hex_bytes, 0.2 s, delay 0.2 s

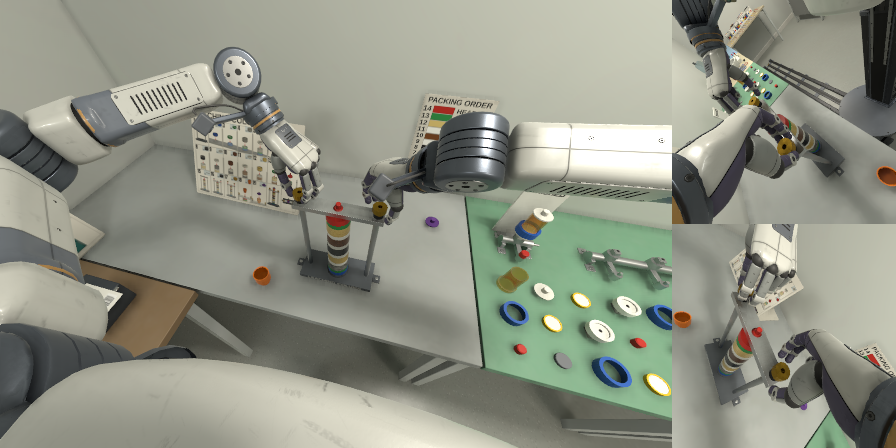R 88 351 325, -2 100 5, -43 -5 90, 46, tips 15 16 124, 24 77 125, 7 77 126, -10 40 66, -21 39 60. L -78 351 366, 0 100 0, -86 0 52, 20, tips 21 -30 124, 23 -65 126, 6 -65 125, -10 -40 60, -21 -40 54. Base. Head 15 51. Camera 654, 0 78 63, 100 0 0

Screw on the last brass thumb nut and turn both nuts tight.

8008008008008008008438008008008008008008008008008008008008008008007F98037F580480A88AF787F280A7FF8008008007F48077F78027F37E97FE7FC7F2800800800800800
